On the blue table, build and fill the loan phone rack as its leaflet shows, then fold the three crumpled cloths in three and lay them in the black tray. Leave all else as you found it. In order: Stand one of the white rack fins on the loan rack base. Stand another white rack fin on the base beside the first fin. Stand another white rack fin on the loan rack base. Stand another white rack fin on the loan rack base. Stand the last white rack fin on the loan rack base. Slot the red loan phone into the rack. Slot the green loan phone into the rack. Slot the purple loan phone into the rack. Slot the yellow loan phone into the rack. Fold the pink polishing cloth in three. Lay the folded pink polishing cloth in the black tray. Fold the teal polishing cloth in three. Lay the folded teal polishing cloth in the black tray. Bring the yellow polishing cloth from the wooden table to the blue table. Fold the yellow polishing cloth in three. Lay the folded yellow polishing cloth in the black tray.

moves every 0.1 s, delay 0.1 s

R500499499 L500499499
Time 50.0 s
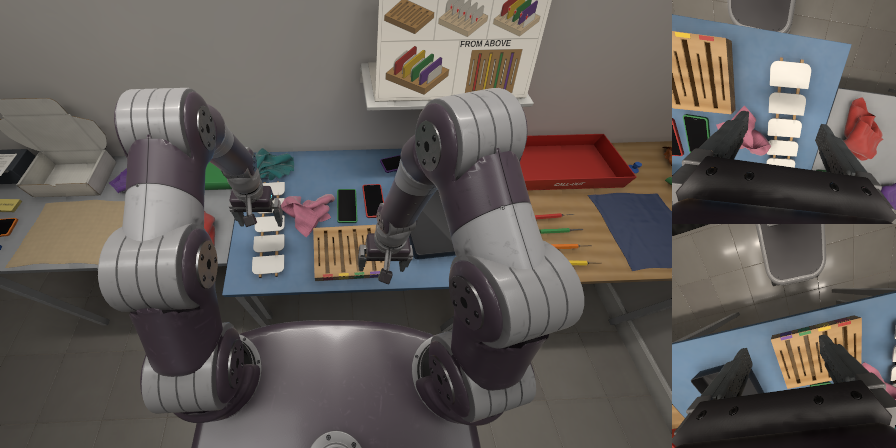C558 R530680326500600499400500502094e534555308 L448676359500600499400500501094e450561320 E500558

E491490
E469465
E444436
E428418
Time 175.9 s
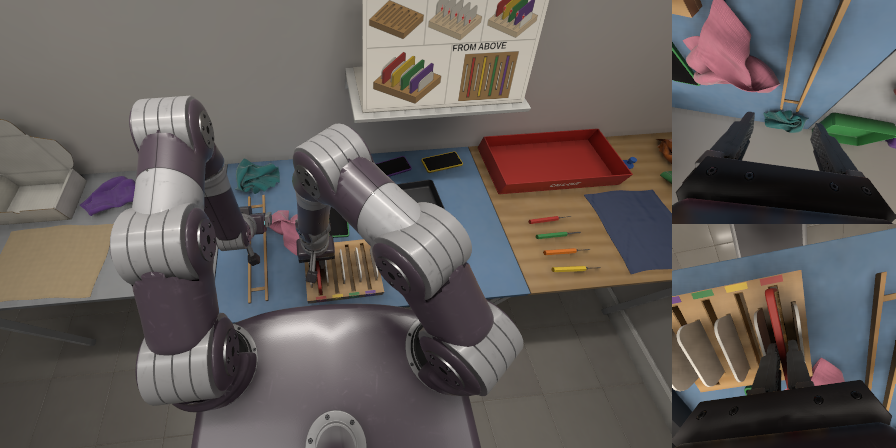C561 R487704329500600500401500488014e499579316 L440689360494577564400500490080e444575328 E497560

R501483499
R502477499
R507474499
R514473500
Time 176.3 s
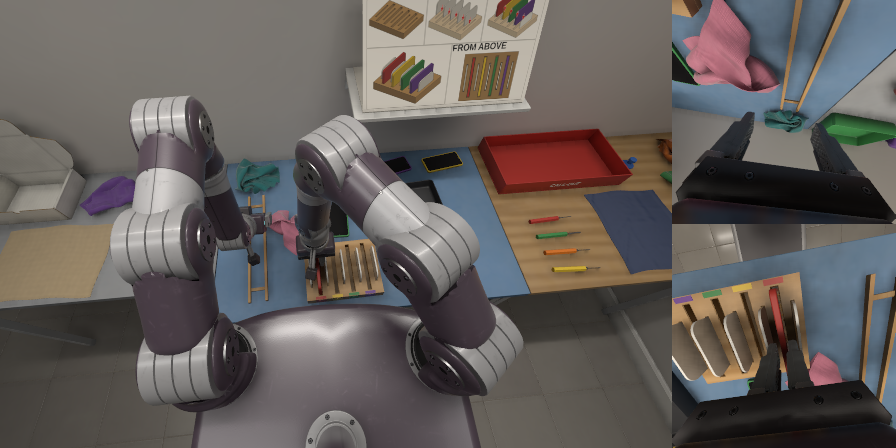C561 R488697329500600500401500488014e501573314 L440689360494577564400500490080e444575328 E497560

R525473501
R534473501 L502499500
R540477501 L508500501498500500500
R544482500500501499503 L515501503496500500500
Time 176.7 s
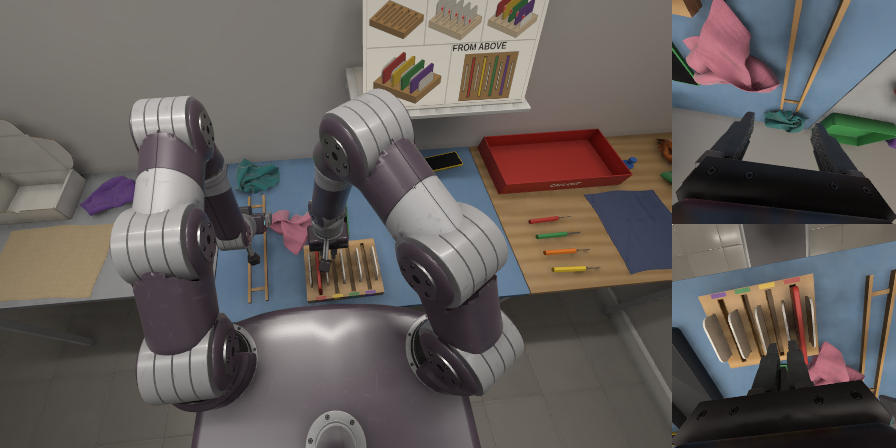C561 R498686330499600500401499488014e510562312 L440689361494577564400500490080e444575328 E497560

R546488500 L525502506494501500500
R548492501 L534503508492501499500
R549493501 L539504510491501499500
R549493501501500499504 L540504510490501499500
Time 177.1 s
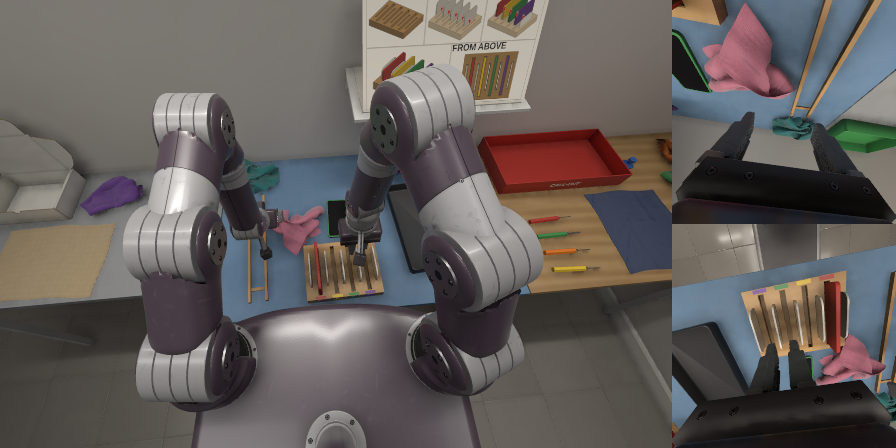C561 R517680330499600500401499489017e524555312 L450690363495582557400500491080e454573328 E497560

R548493500 L539504509490501499500
R548493500 L538504509490501499500
R547494500 L539505509490502499500
R544494500 L539506508491502499500
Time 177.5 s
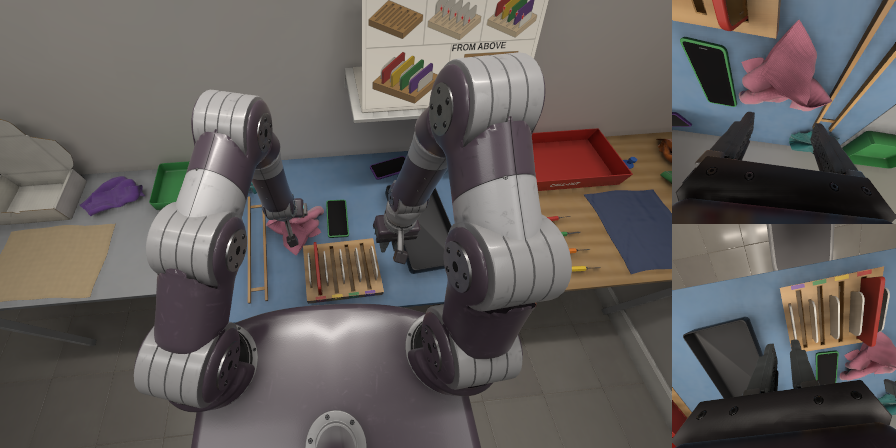C561 R537677330499600501401499489021e539552312 L467693368496590544400499492080e466573327 E497560

R531496500 L533507505493501498500
R516498500500500499503 L525507502495500498500
R508498500 L520506501496500499500
R507498499 L518506501496500500500
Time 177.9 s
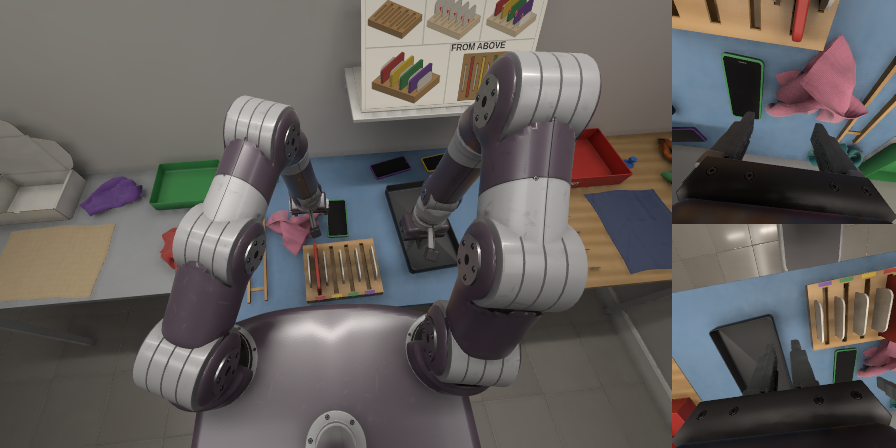C561 R550675330499600501401499489023e548550311 L481696370497594533400500494080e474576327 E497560

R506499499 L520507501495500500500
R503499499 L522509501495501499500
L523510501495501499500
L523511500495500499500
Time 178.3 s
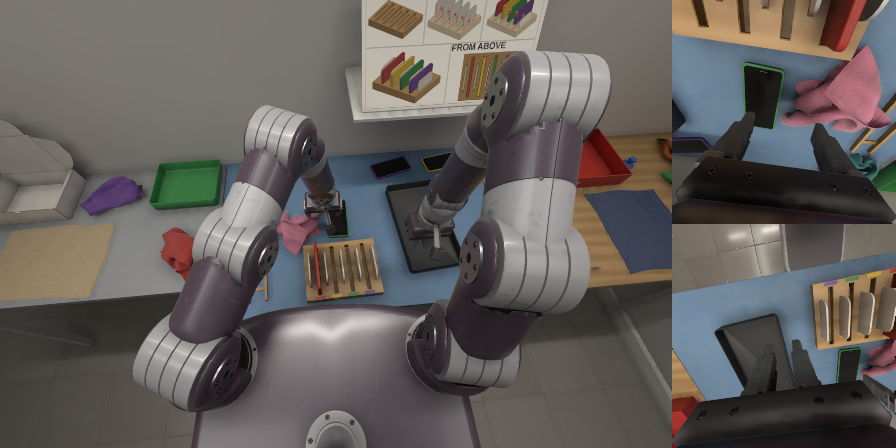C561 R553675330499600501401499489024e550550310 L491700371498596527400499494080e480581328 E497560

L521515499496500499500
L516520499
L510518499
L505513498
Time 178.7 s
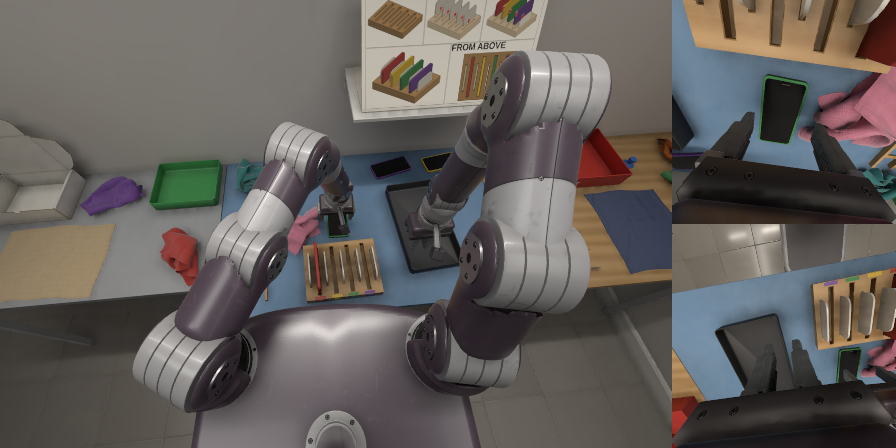C561 R553675330500600501401500489024e550550310 L500707371498598521400499494080e486590328 E497560

L501506498
hold
L499499499
hold
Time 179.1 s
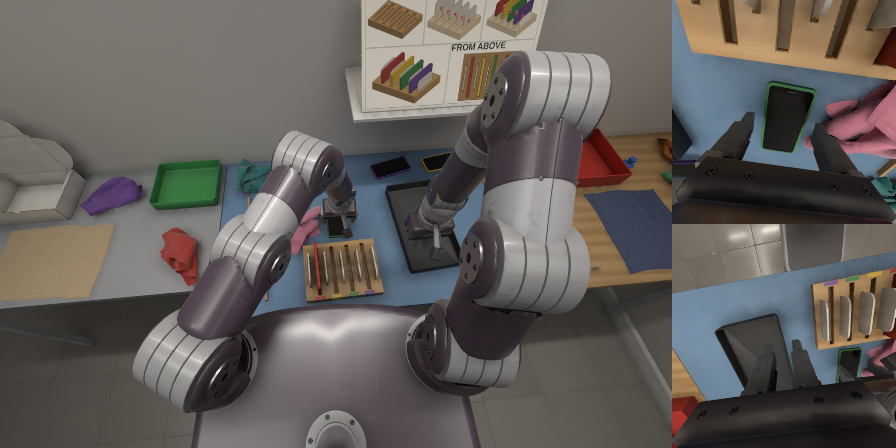C561 R553675330500600501401500489024e550550310 L502711371498598521400500494080e487593328 E497560

hold
L499499499499500500500
hold
R498499499
hold
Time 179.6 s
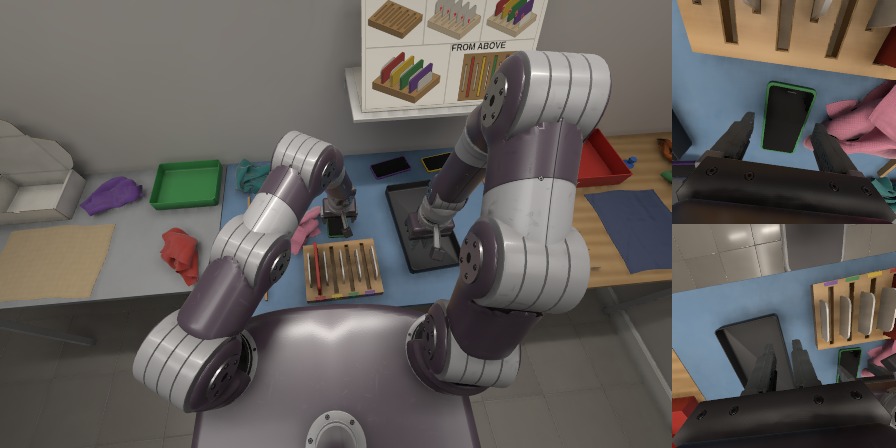C561 R553675330500600501401500489024e550550310 L502711371498598520400500494080e487593328 E497560

hold
hold
L499500499
L499501499
L499503499
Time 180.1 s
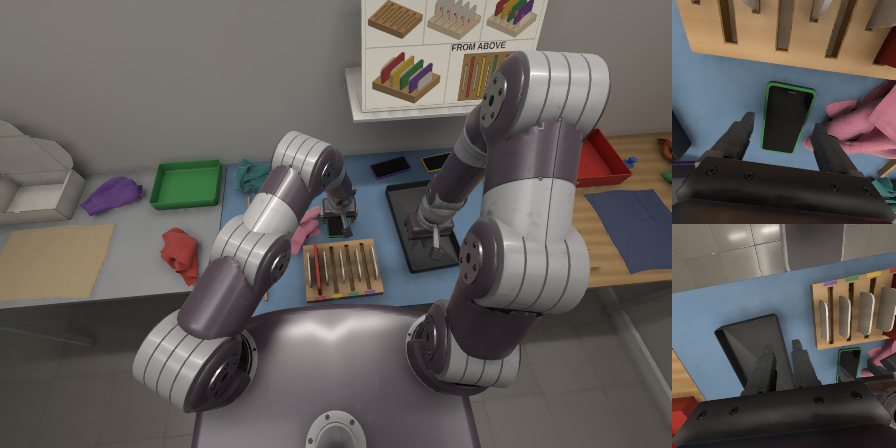C561 R552675330500600501401500489024e550550310 L502711371498598520400500494080e487593329 E497560

L499504499
L498504500501500500497
L498504500
L498505499
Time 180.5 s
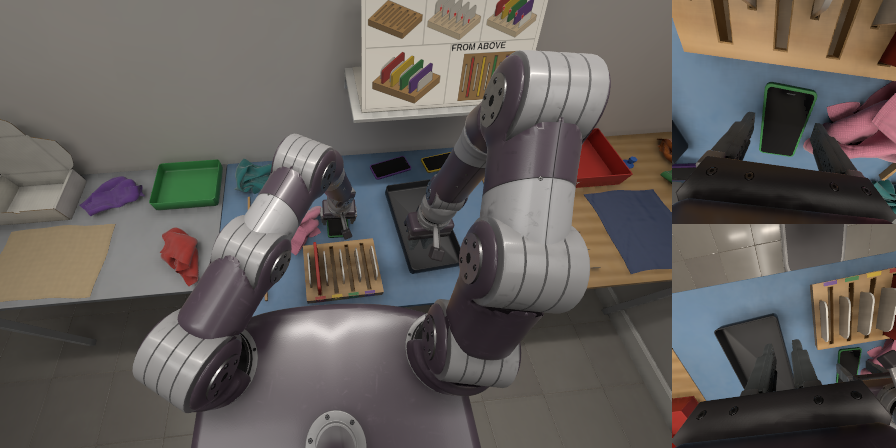C561 R552675330500600501401500489024e550550310 L501713371498598521400499494077e487595329 E497560

L498505499
L499504499
L499503499
L499503499
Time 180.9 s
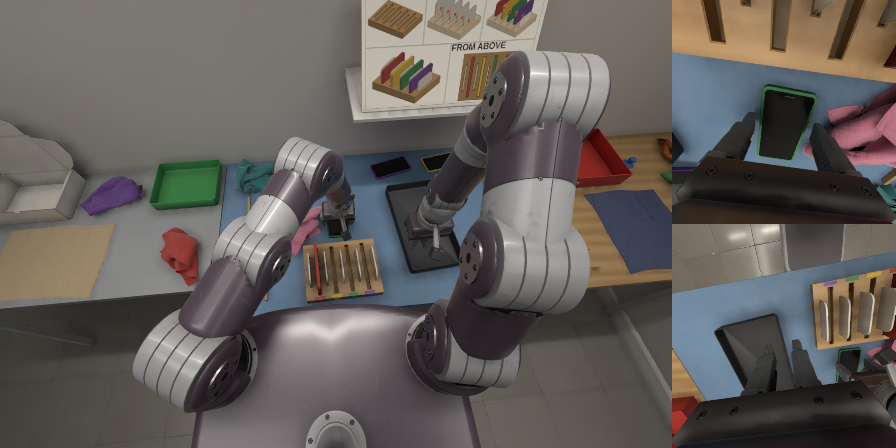C561 R552675330500600501401500489024e550550310 L501716371498598521400499494077e487597329 E497560

L499504499
L499504499
L499503499
L500503499
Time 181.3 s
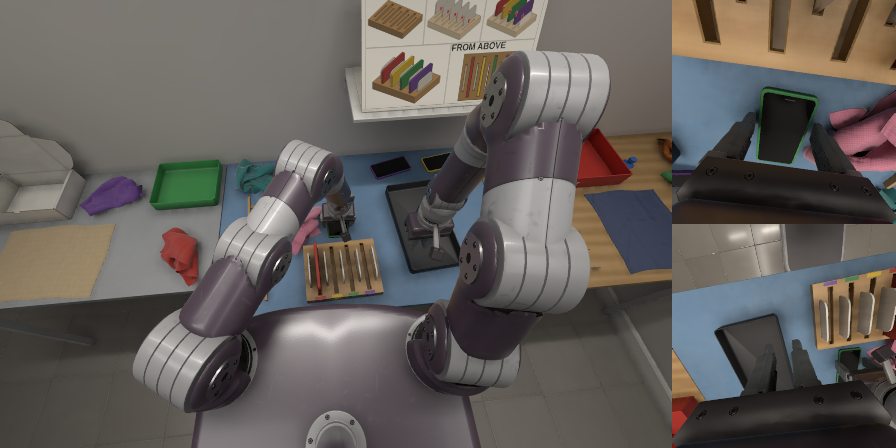C561 R552675330500600501401500489024e550550310 L501718371498598521400499494077e487599330 E497560

L500504499
L499503499
L499502499
L499502499
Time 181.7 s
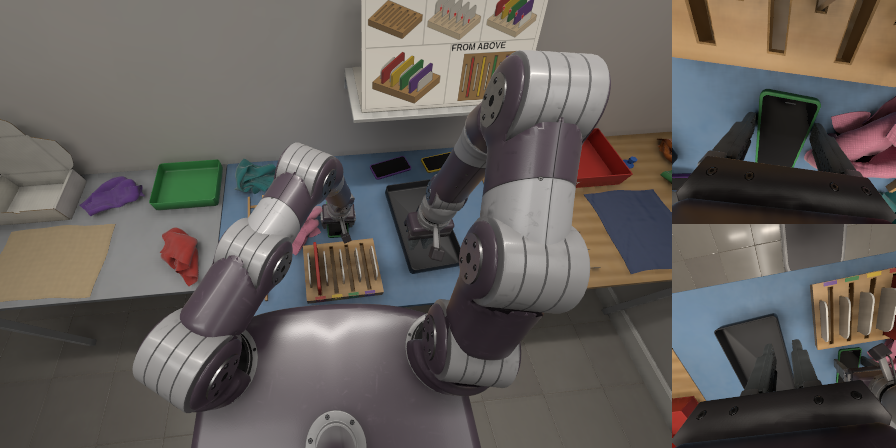C561 R552675330500600501401500489024e550550310 L501719371498598521400499494077e487601330 E497560

hold
L499499499
hold
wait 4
L499499499500500500480
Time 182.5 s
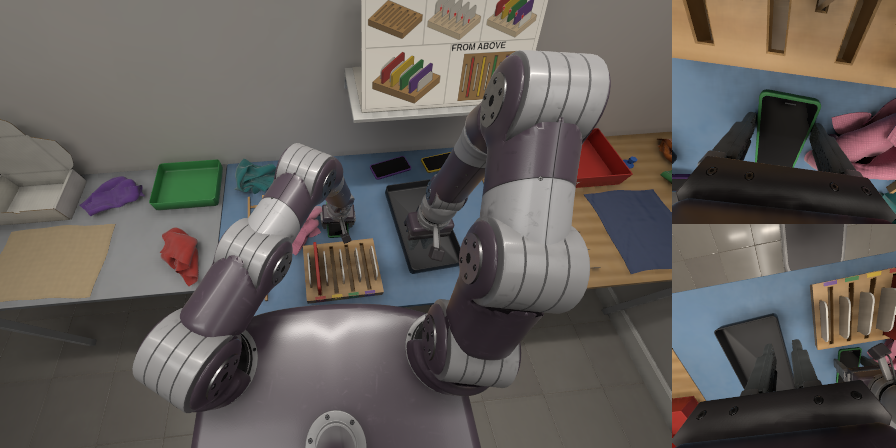C561 R552675330500600501401500489024e550550310 L501720371498598521400500494077e487601330 E497560

hold
hold
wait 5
L498499498
hold
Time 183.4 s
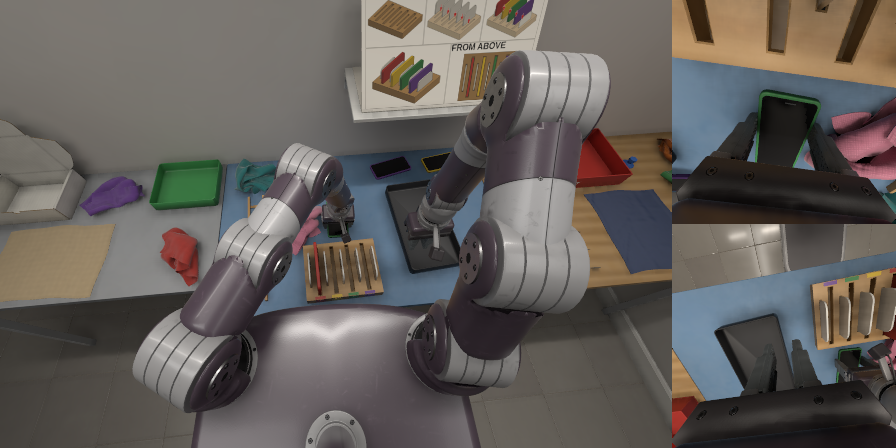C561 R552675330500600501401500489024e550550310 L501720371498598521400499494071e487601330 E497560

hold
hold
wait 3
L499495499
L499489498
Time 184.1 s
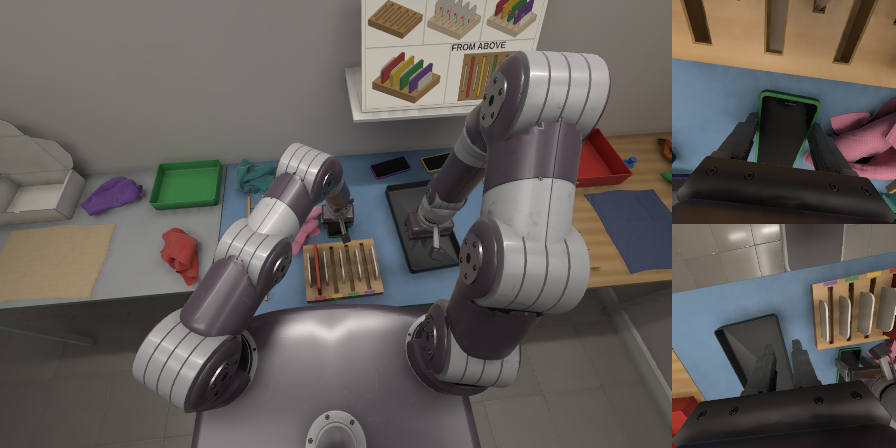C561 R552675330500600501401500489024e550550310 L501720371498598521400499494071e487601330 E497560

L499482499
L499476499
L499474499
L499474499
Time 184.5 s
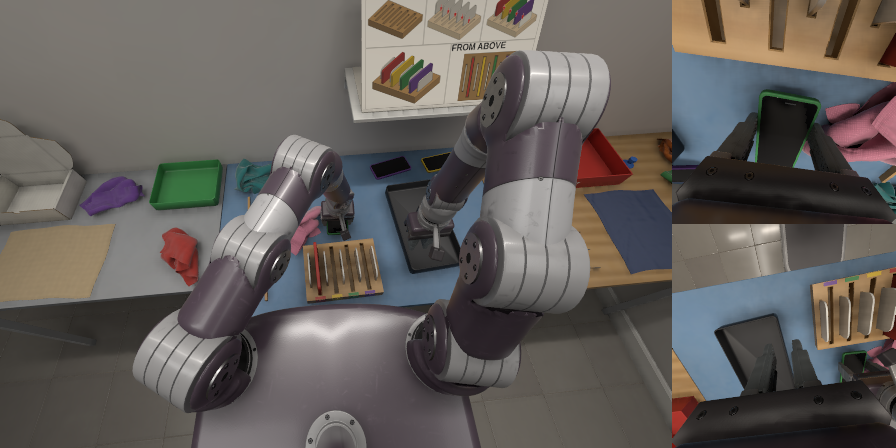C561 R552675330500600501401500489024e550550310 L500713371498598521400500494071e486595329 E497560

L498475498503500500500
L497477497506499499500
L497481496508499499500
L497484493509499499500
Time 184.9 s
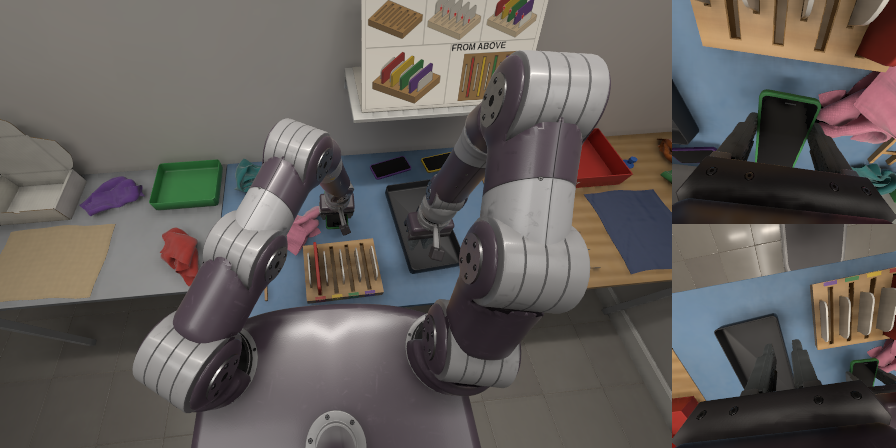C561 R552675330500600501401500489024e550550310 L500702371499597525400500494071e485585326 E497560

L497486492510499499500
L497484492513499499500
L496481491515498498500
L495480490516498498500
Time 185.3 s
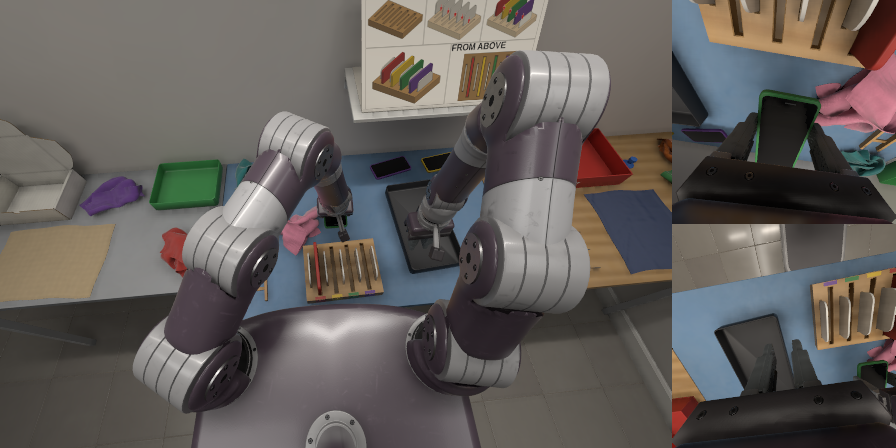C561 R552675330499600501401500489024e550550310 L499696369500591541400503493071e485578321 E497560

L495480490516498498500
L496483490513499496500
L497487489509500493500
L500492488504501489500
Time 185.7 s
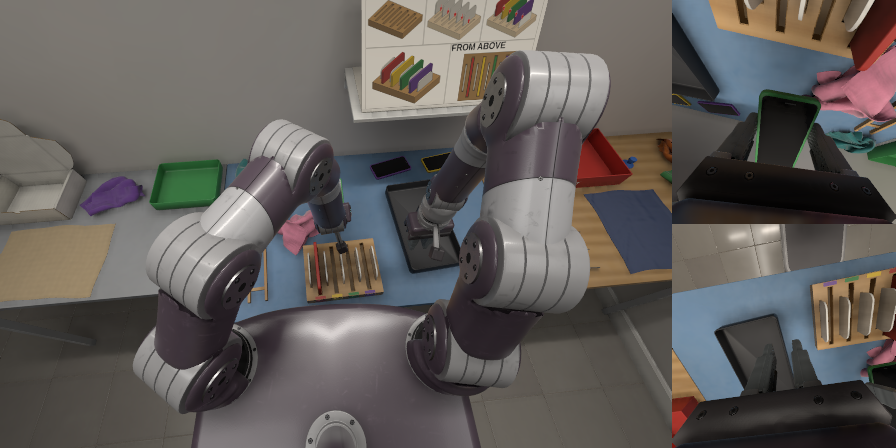C561 R552675331499600501401500489024e550550311 L497687365503580560401509492071e485574313 E497560

L501496486500503486500
L501497485499504485500
L500498484498504485500
L501499485498504485500
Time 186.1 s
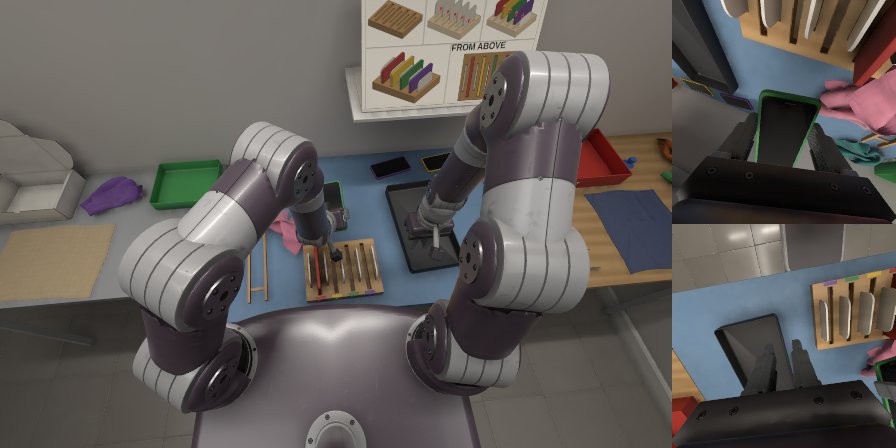C561 R552675330499600501401500489024e550550311 L498685359520576562404529496071e479573311 E497560

L502498485498504485500
L501498484498504484500
L501498484497504484500
L501498485497504485500
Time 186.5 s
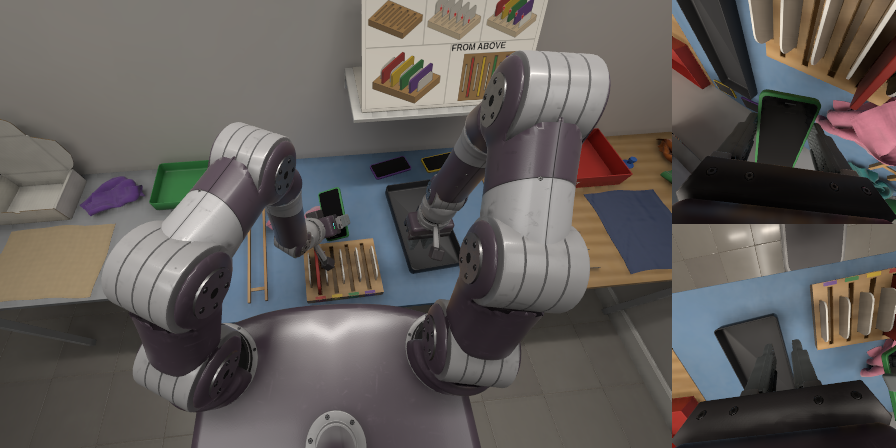C561 R552675331499600501401500489024e550550311 L499684353541571558413550500071e472574312 E497560

L501498485498504485500
L501497485498504484500
L501497485498504484500
L501497485499504484500
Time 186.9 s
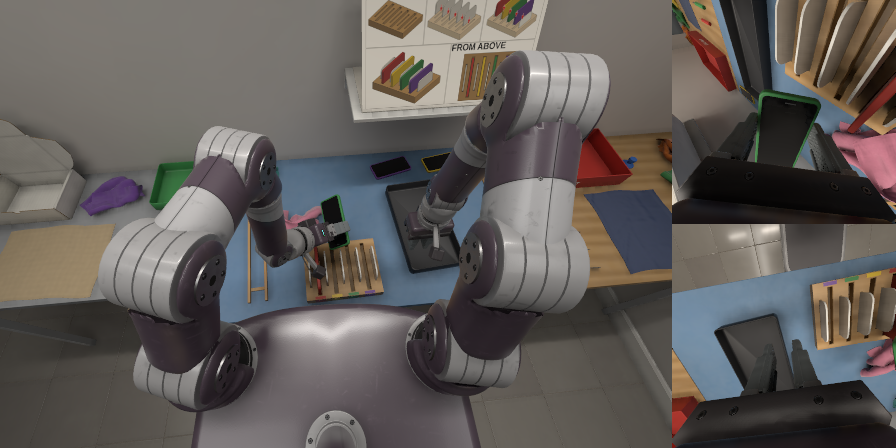C561 R552675330500600501401500489024e550550311 L500684346560561552428569502071e465579316 E497560

L500497485499504485500
L500497485498504485500
R499499499 L501496485498504484500
R495496499e499500501 L501496484498504484500e481520456
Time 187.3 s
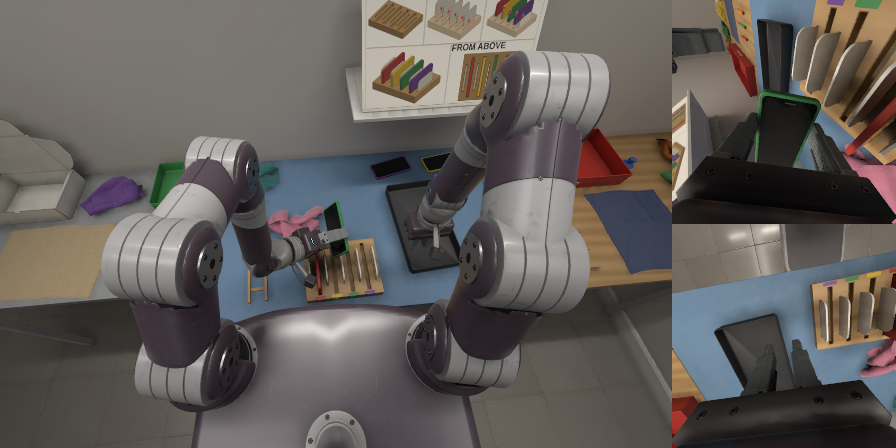C561 R552675330500600501401500489024e550550311 L501682340576546546446584504071e457586320 E497560

R488493500 L500496484498504485500
R479487499 L499495480498504484500
R470483500 L499495482498504484500e487523507
R466482502 L500496485498504484500
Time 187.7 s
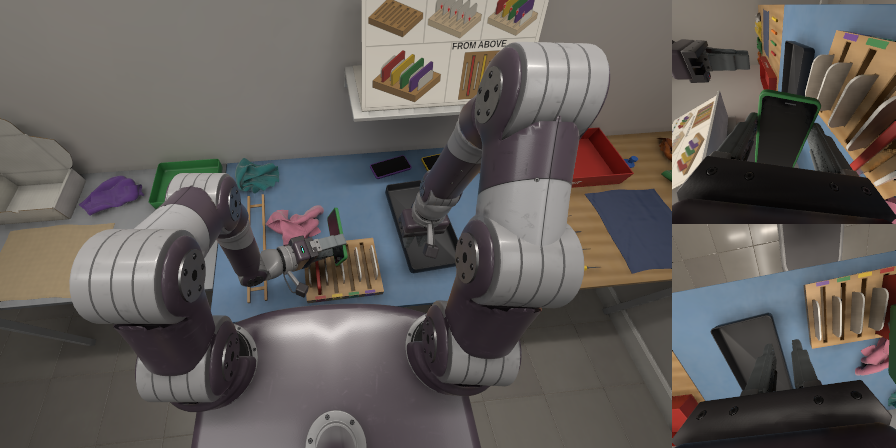C561 R547671331500600501401500489024e546547309 L501679333587528540468595503071e450594310 E497560

R465482503 L500496486498504485500
R466483501 L502496485498504486500
R466485499 L504496486499503487500
R466491498 L512497491499502491500
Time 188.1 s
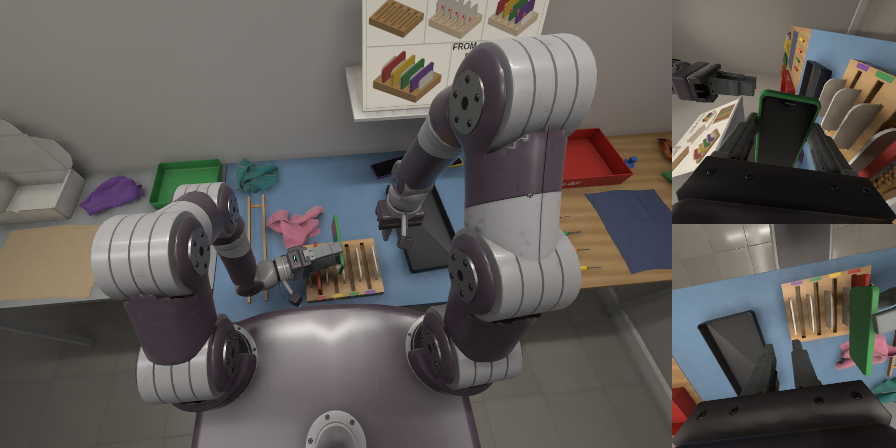C561 R533664332501600501401501489024e538543302 L502678326594508533491600501071e447605313 E497560

R467498499 L519498497499501495500
R468502499 L519498499500501498500
R469504498 L514499500
R475503497 L508499500
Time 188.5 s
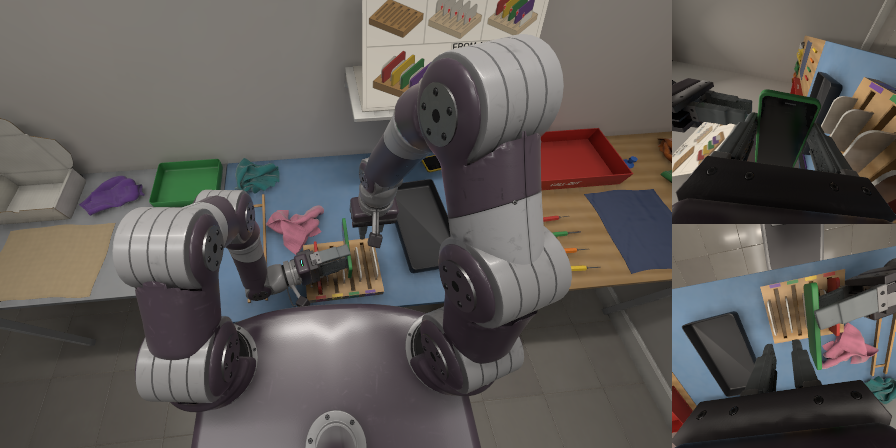C561 R519662332501600501401501489024e530543301 L508677325595500531500600499071e453609314 E497560

R483502497
R491500498
hold
R500500499500500501500
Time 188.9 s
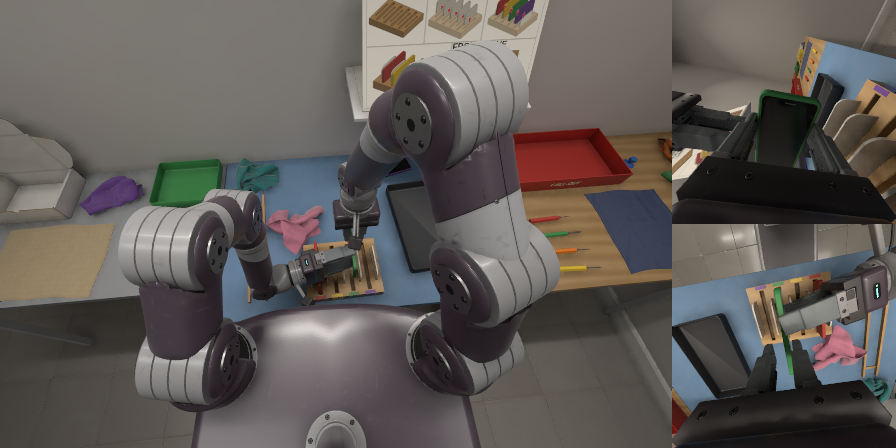C561 R511663332501600501401501489024e525544302 L511677325595500531500600500071e456609314 E497560

hold
hold
R500499499
hold
hold
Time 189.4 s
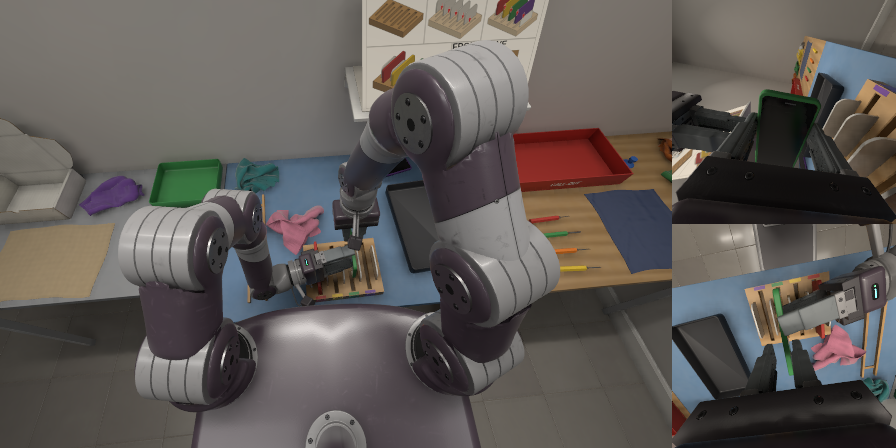C561 R511663332500600501401500489024e525544302 L510677325595500531500600500071e455609314 E497560

R501499500 L501499500
hold
hold
hold
R500503499
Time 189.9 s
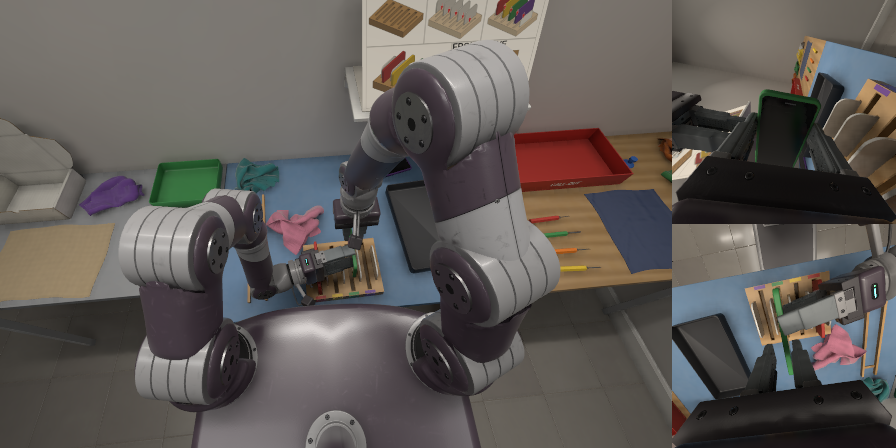C561 R511663332500600501401500489024e525544302 L511677325595500531500600500071e455609314 E497560

R499507499500500500497
R499511500
R499514500 L500499499
R499515499
